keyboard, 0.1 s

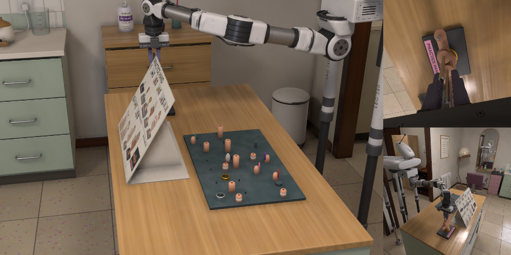R -146 642 1915, 0 100 0, 99 0 17, 16. Base. Camera 825, 0 43 90, 100 0 0

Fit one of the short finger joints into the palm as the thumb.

> r3 z5
